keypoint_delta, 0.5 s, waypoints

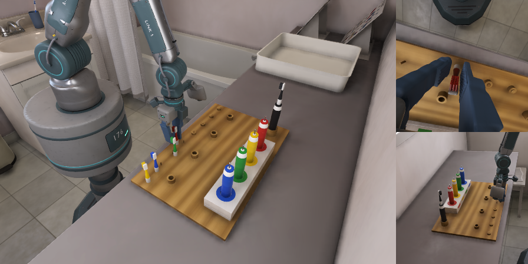R -78 575 647, -1 100 0, 56 0 83, 21. Camera 616, 0 65 76, 100 0 0

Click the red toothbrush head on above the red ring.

R500513498511501518487501483
